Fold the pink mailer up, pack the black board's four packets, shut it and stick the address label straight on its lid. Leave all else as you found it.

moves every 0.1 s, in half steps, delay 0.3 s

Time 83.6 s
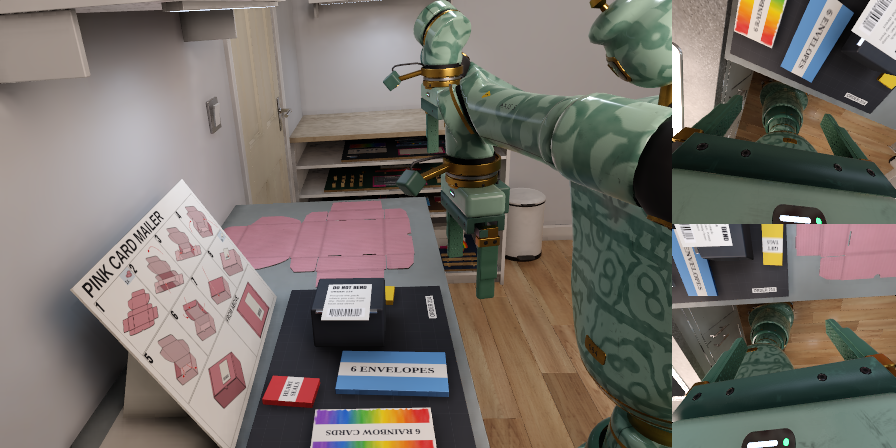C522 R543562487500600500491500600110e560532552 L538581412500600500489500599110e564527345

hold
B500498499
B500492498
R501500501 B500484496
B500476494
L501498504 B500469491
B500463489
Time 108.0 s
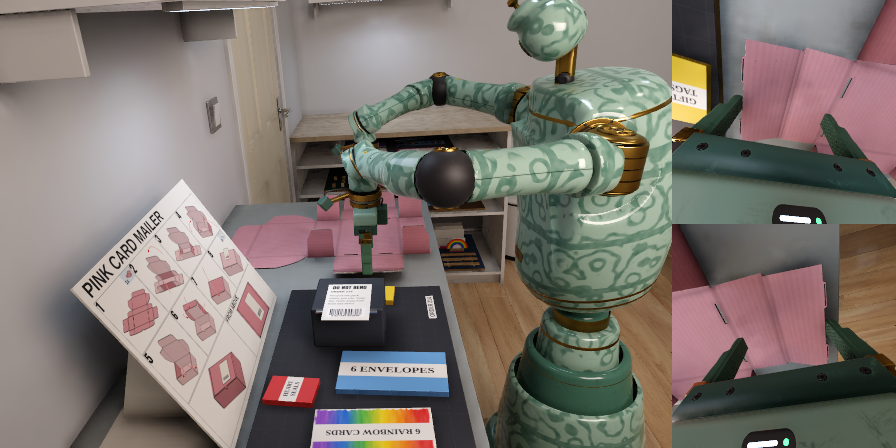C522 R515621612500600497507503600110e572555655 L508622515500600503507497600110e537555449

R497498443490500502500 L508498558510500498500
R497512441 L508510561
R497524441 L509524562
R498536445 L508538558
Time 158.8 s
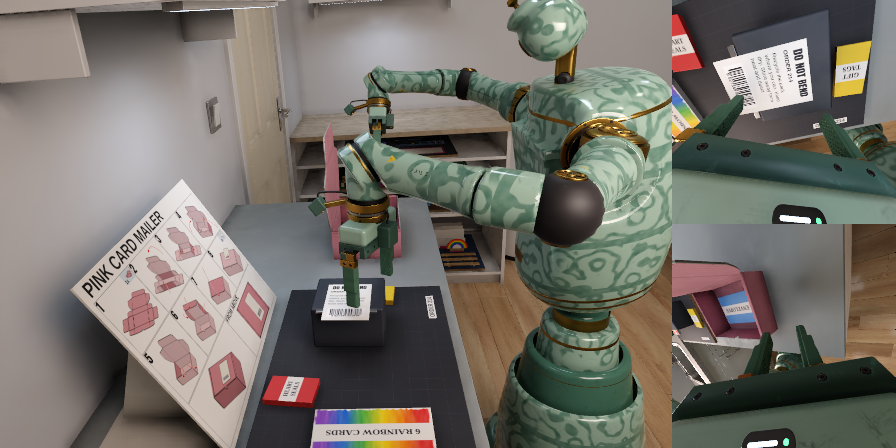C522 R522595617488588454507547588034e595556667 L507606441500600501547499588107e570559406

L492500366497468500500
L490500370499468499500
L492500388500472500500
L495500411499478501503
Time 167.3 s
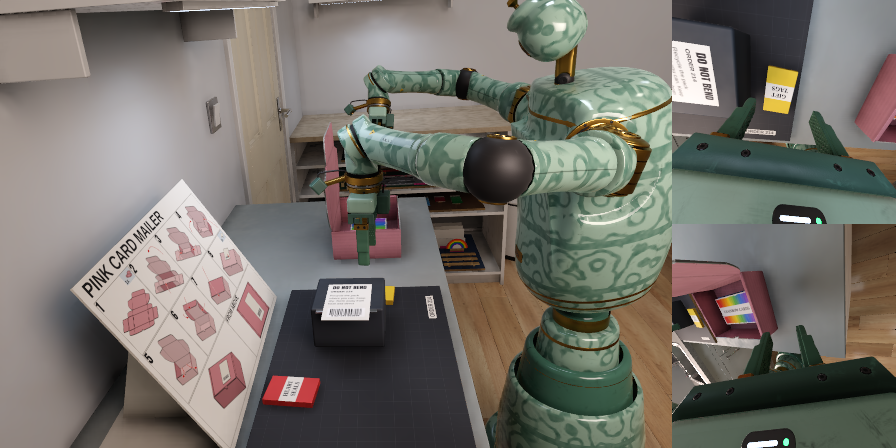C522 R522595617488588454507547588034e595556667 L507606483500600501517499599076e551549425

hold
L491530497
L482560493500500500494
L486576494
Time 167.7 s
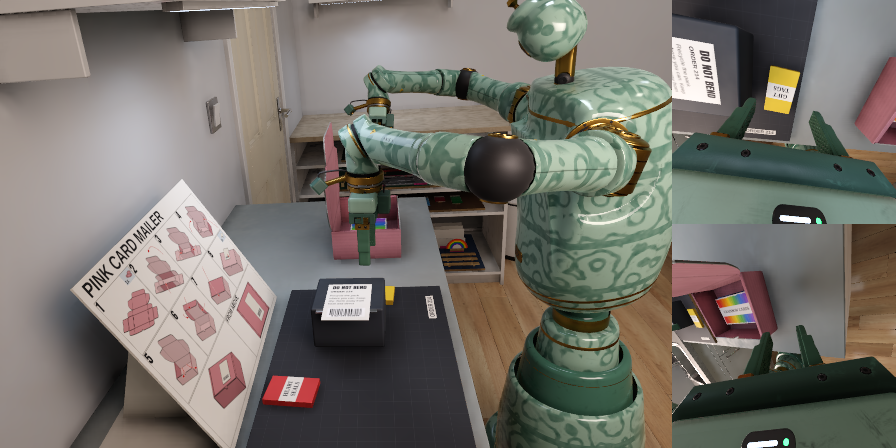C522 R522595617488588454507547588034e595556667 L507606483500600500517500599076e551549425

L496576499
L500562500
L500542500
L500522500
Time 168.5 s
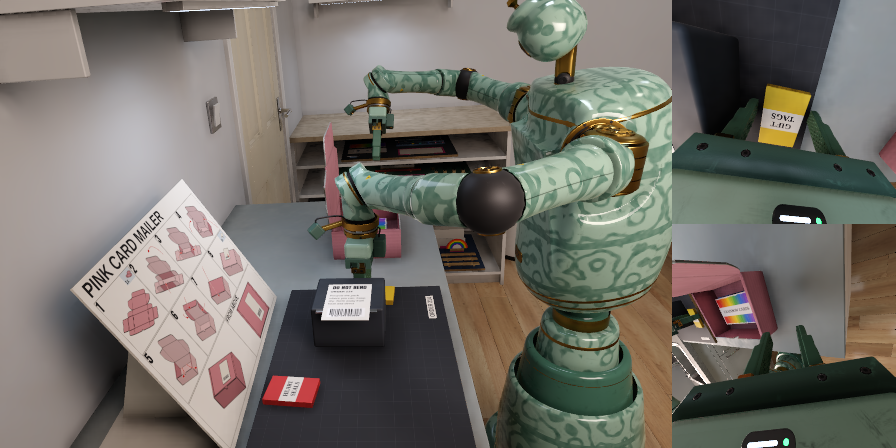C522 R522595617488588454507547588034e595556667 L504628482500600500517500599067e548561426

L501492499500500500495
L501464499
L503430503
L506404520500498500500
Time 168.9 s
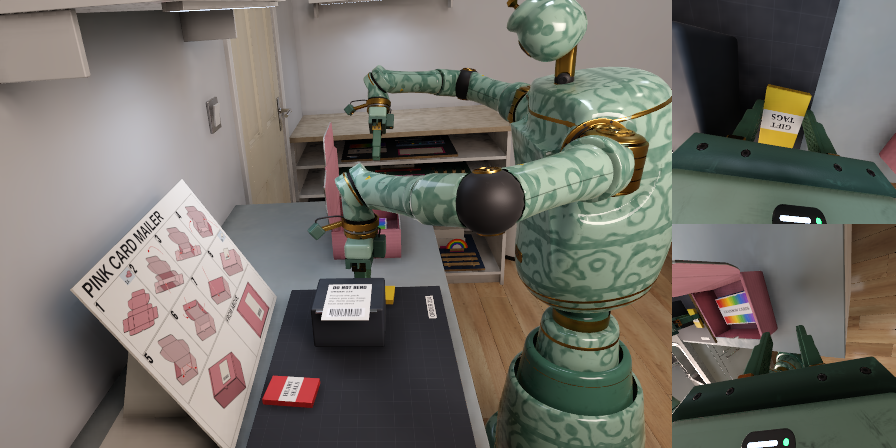C522 R522595617488588454507547588034e595556667 L505627482500600500517500599054e548560426

L510398544500496500500
L518432585499492499500
L524476619499490499500
L521500633500490500500e457486598
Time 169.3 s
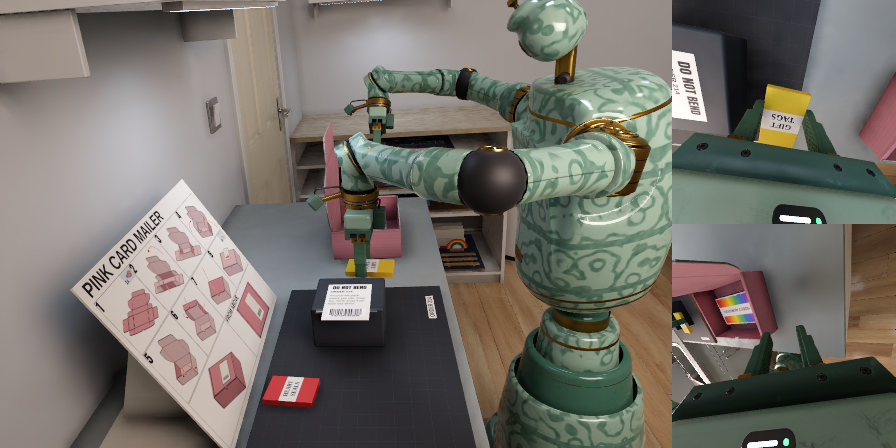C522 R522595617488588454507547588034e595556667 L505608487499600500515500599054e548550429

L518506633503492500500e461496605
L511508634e467504613
L504510639
L500512640
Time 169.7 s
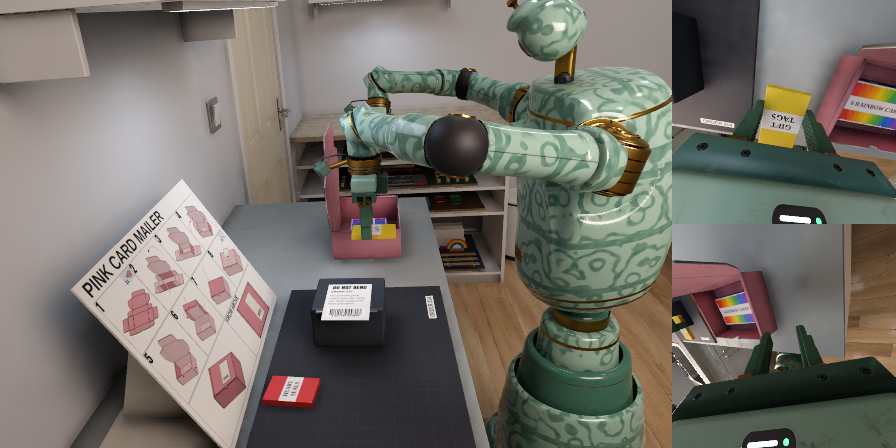C522 R522596618488588454507547588034e595556667 L509606515500600499508501600054e539545450

L500512637
L500510634
L497508626
L498508608
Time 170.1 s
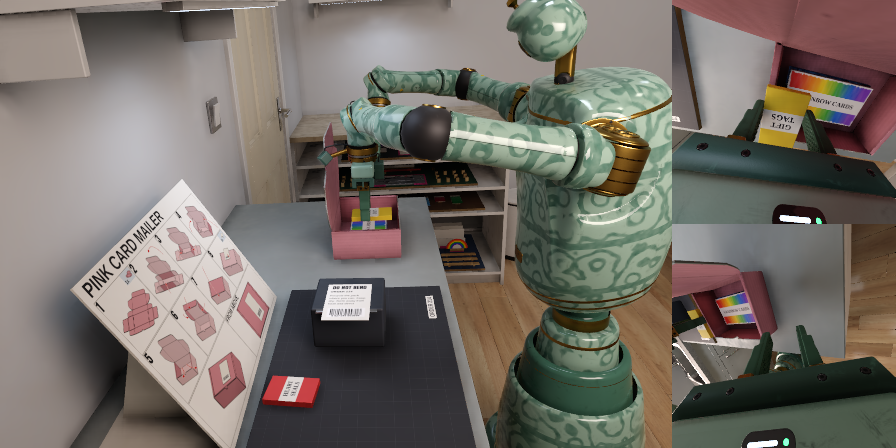C522 R522595618488588454507547588034e595556667 L508608545501600499508501600054e535547479

L499508581
L499504544
hold
hold
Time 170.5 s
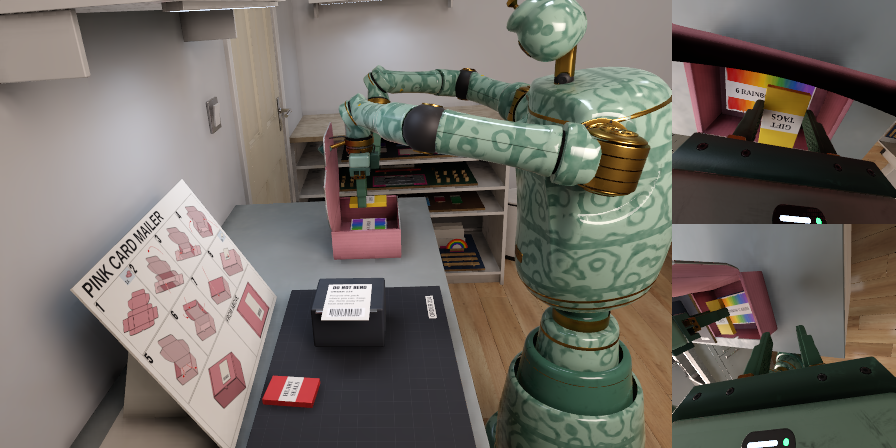C522 R522596618488588454507547588034e595556667 L508609568500600499508500600054e541552505

hold
hold
hold
L500534500
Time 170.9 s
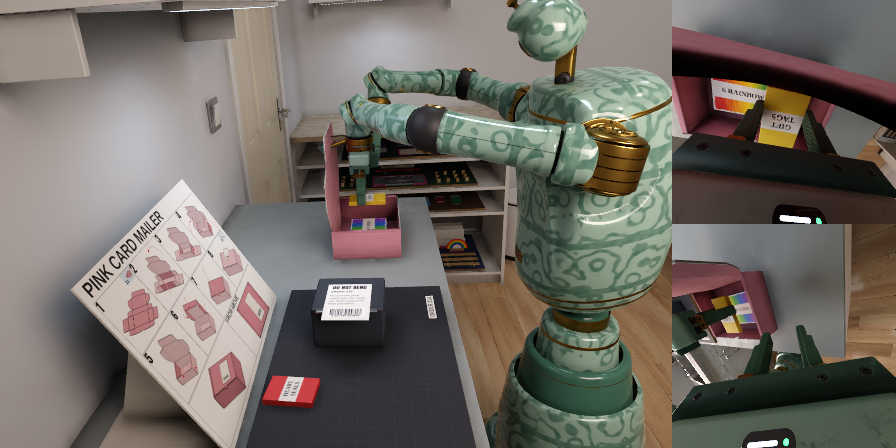C522 R522595617488588454507547588034e595556667 L507610570500600500508500600054e541552506

L500568500
L500570500
L500554500
L501528499
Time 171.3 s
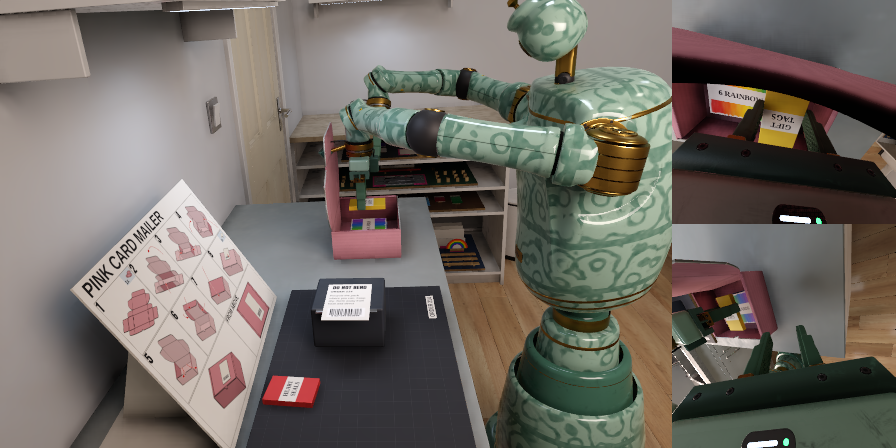C522 R522595618488588454507547588034e595556667 L507617570500600500508500600054e541557507

L503508500500498500511
hold
hold
hold
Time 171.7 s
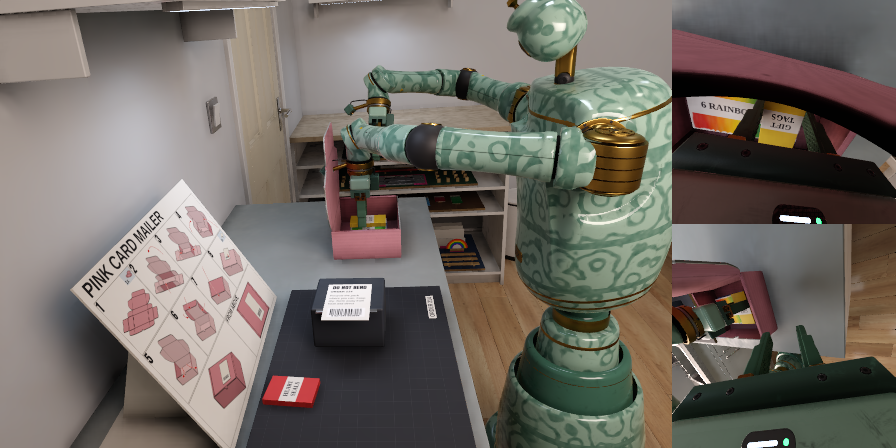C522 R522595618488588454507547588034e595556667 L507625570500600500507500600062e541561507

L500490497
L500458497
L501424493
L502418458500502500500
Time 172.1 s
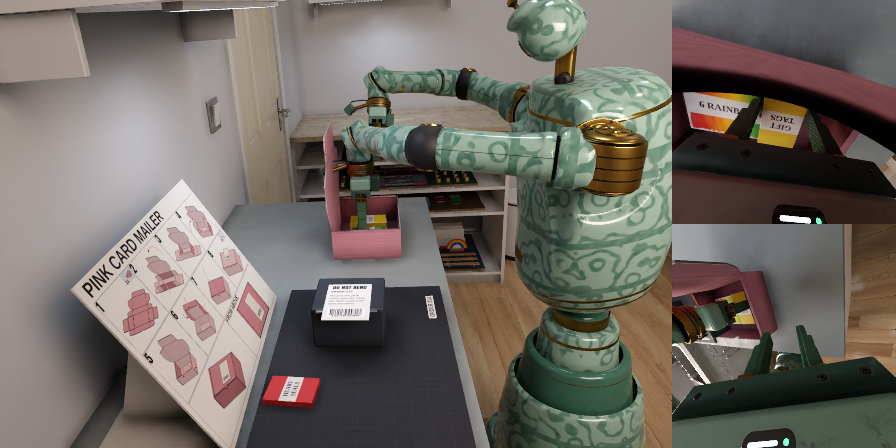C522 R522595618488588454507547588034e595556667 L507624570500600500507500600065e541561507

L503432419e474438407
L502460387500502500500e471454381
L503486374499502501503e478478369
L503498368500502500500e489484366
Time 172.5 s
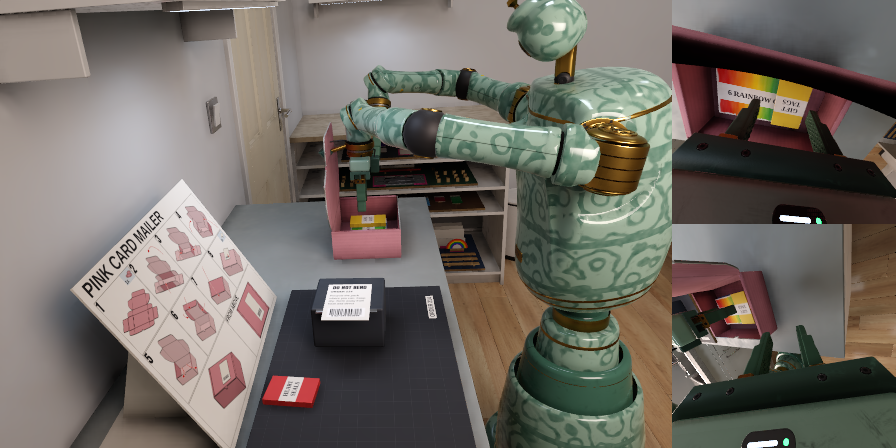C522 R522596618488588454507547588034e595556667 L508608561499600500508500600065e538549495

L503500368500502500500e500490371
L502500367e510498375
L497498368497502500500e520502382
L487498370499504501500
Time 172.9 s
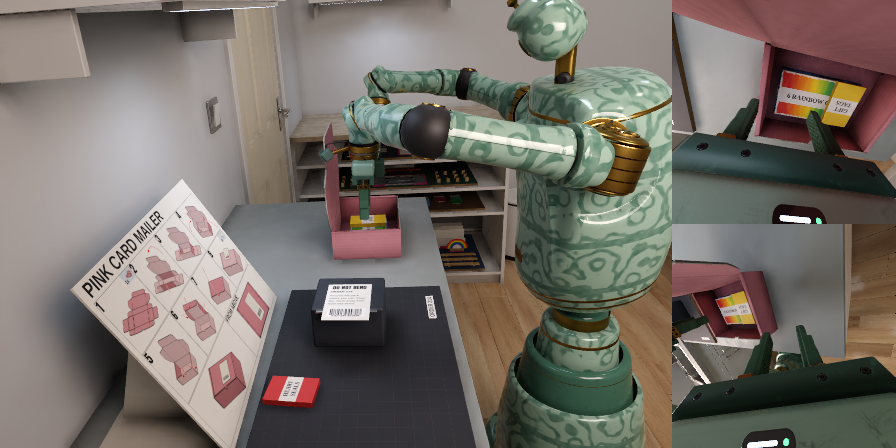C522 R522596618488588454507547588034e595556667 L509607533498600501509499600068e535545466

L475500372499504501503
L466500374
L461500375
L458500377500502500500
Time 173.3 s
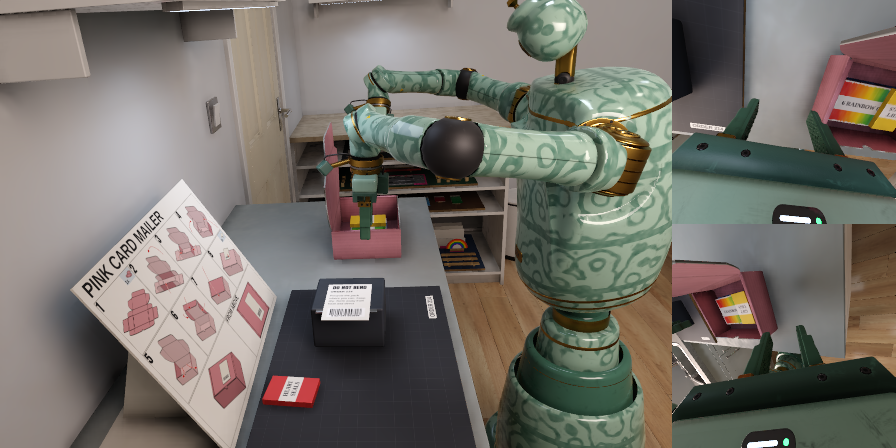C522 R522595617488588454507547588034e595556667 L506606505496600501512499599070e542547441

L458500377499502501500
L459498376499502501500
L458498377500502503503
L458500377500502503500
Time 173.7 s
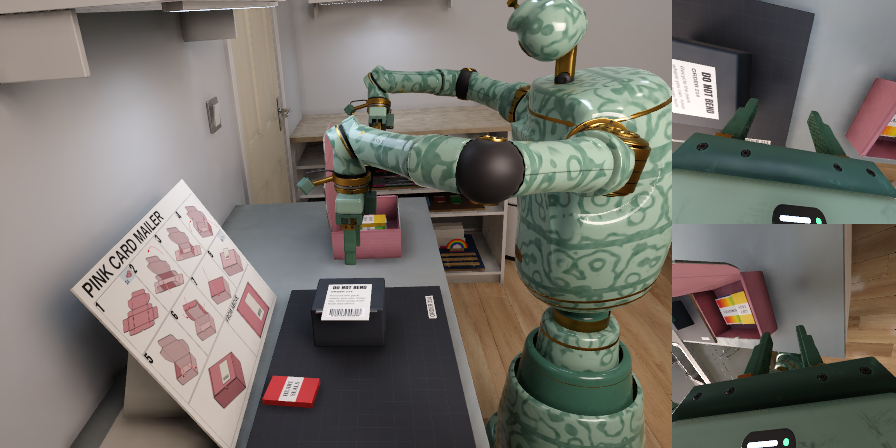C522 R522595617488588454507547588034e595556667 L498606477496600501513499599071e550551425

L456500376497502503500
L456498376497502503500
L458498377
L459498382500502503500
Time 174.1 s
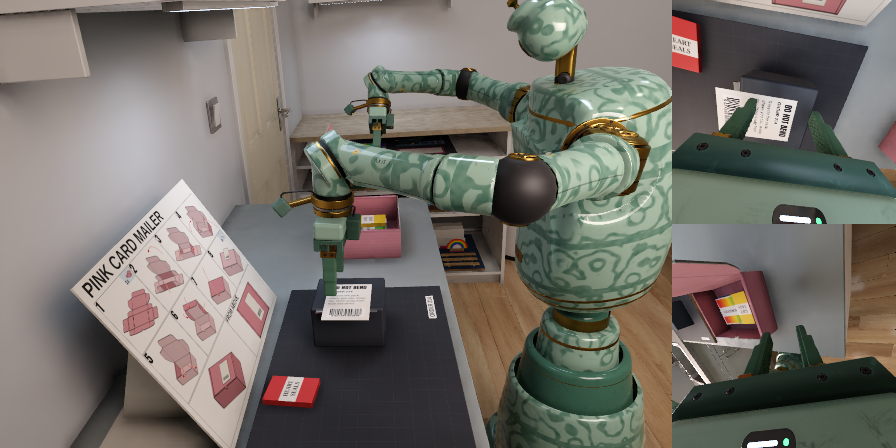C522 R522595617488588454507547588034e595556667 L489606450495600502515499599074e556555417

L458498386
L464500400
L472500422497502503500
L484498456
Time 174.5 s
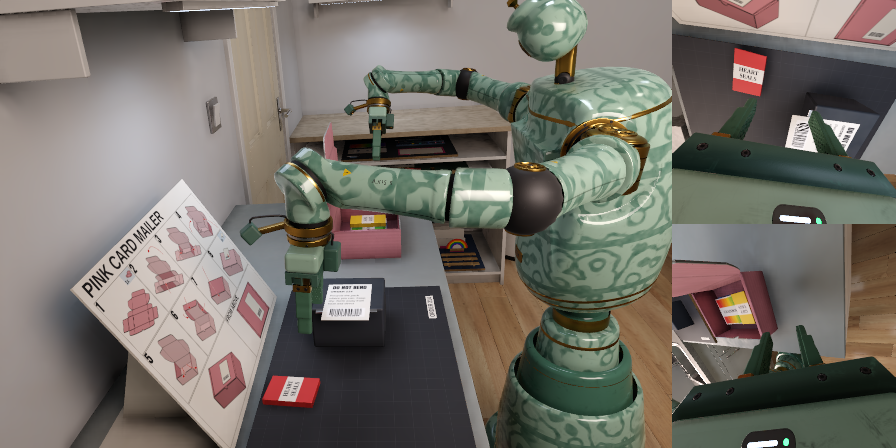C522 R522595617487588454507547588034e595556667 L481606423494600502516499599074e556557418

hold
hold
hold
hold
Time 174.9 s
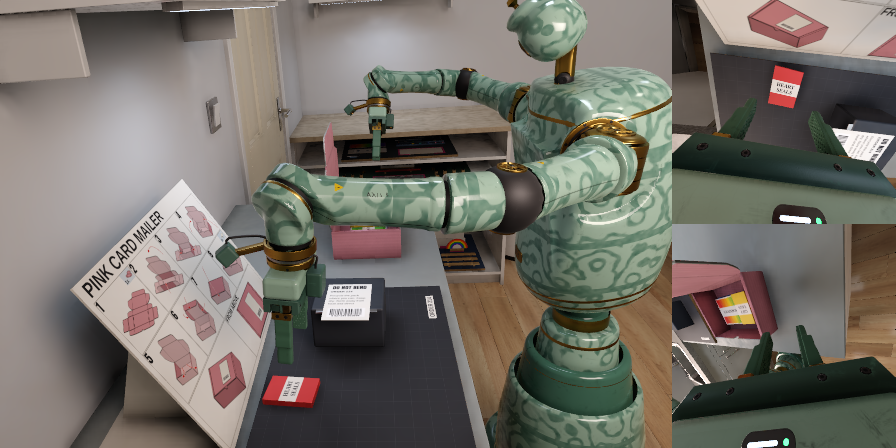C522 R522595617488588454507547588034e595556667 L478606412493600502517499599074e552558421

L499530501
L497562503500502500500
L496578504
L494576503
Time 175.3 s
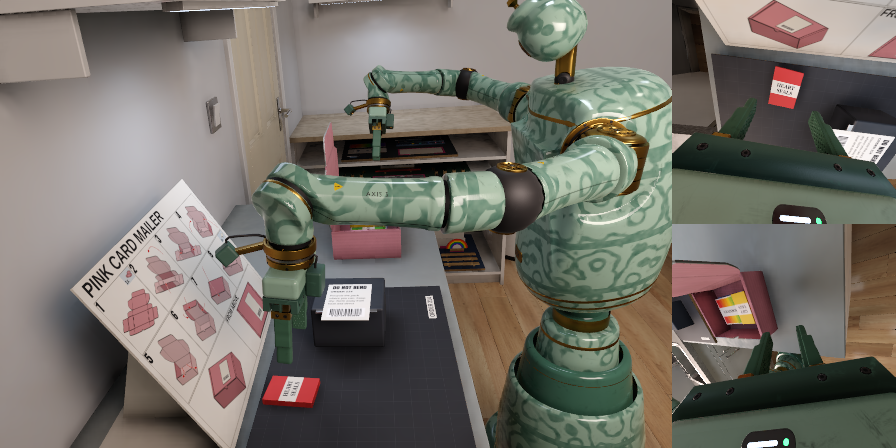C522 R522595618488588454507547588034e595556667 L478609412493600501517500599074e552559421

L497560500
L499542501
L500522500
L500504500500500500477
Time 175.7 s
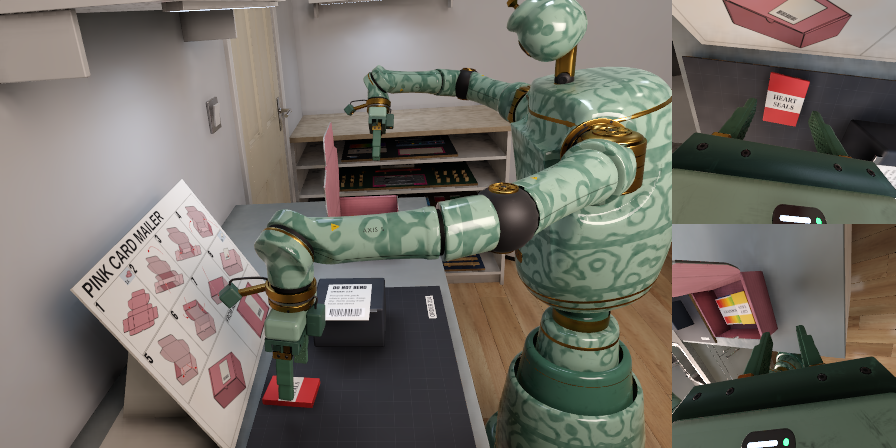C522 R522595617488588454507547588034e595556667 L476625413494600501518500598074e551566422

hold
L501498501
hold
L501494499
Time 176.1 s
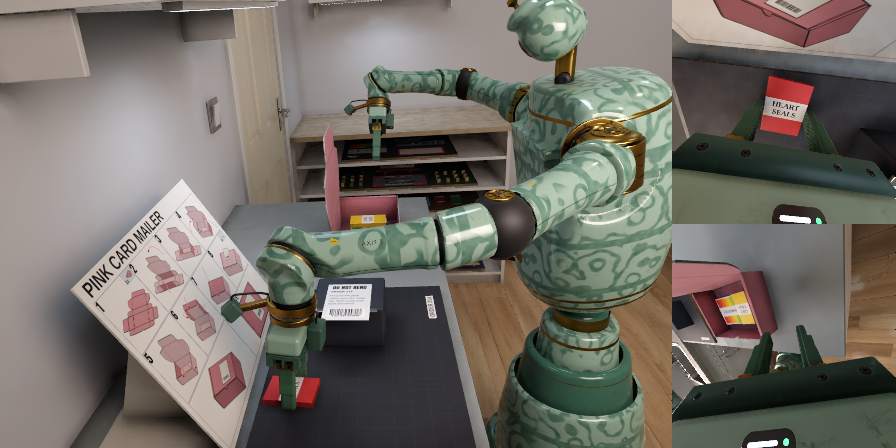C522 R522595617488588454507547588034e595556667 L476627413494600501518500598054e551568423

L504464499500500500496e504476493
L506428500
L510396501
L513382513
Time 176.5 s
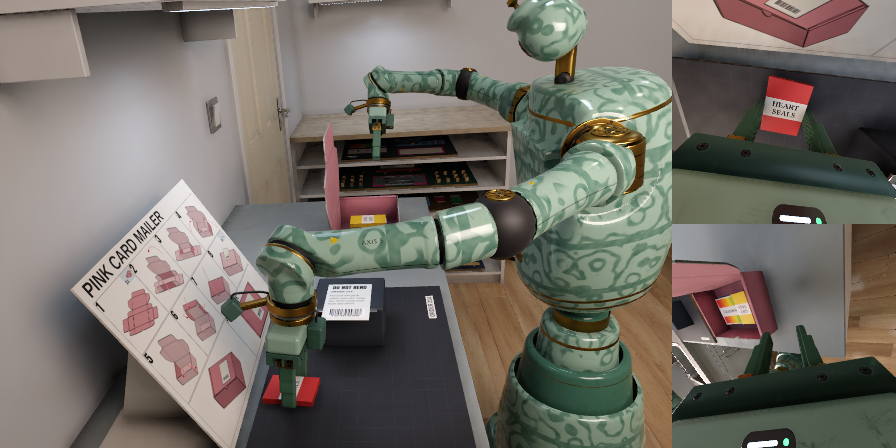C522 R522596617488588454507547588034e595556667 L476624413493600501518500598053e552566422

L526408551
L538444590500498500500
L542478614500496500500
L545500625501496499500
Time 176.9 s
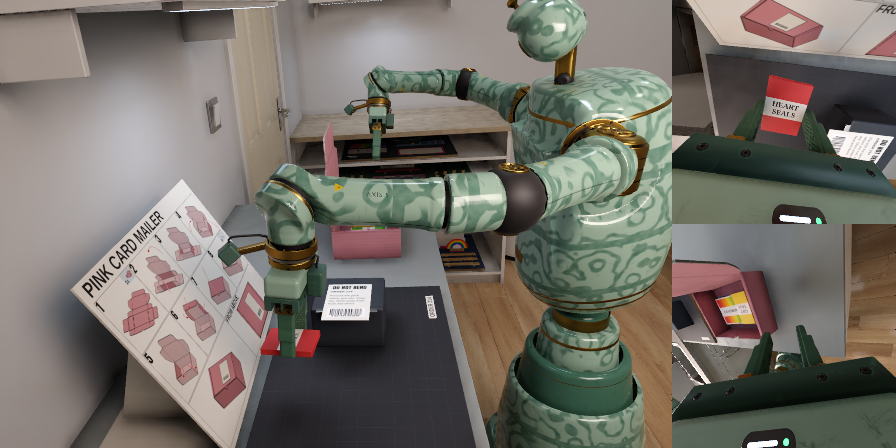C522 R522595617488588454507547588034e595556667 L479603418493600501518500598053e555556419

L547510630503496497500e501490501
L547510630503496497500e490484513
L545510628501496499500
L545512628501496499500
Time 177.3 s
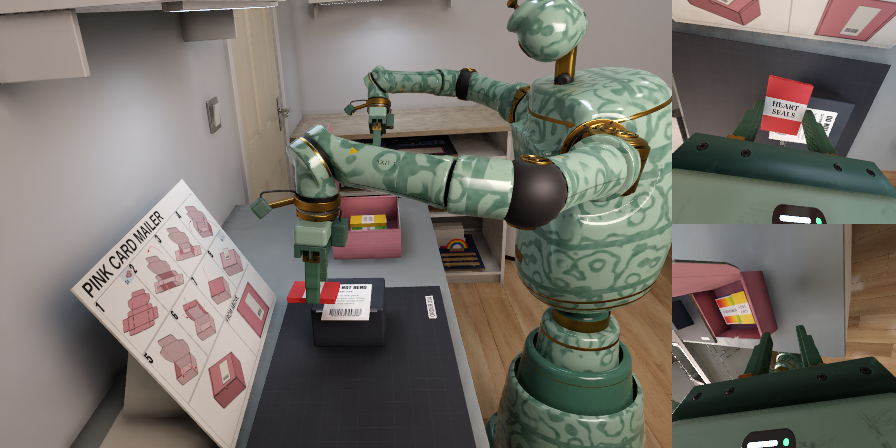C522 R522595617488588454507547588034e595556667 L488601444492600500515501599053e558554416

L547510630501496499500
L547510630501496499500
L547510630
L545510628501496499500
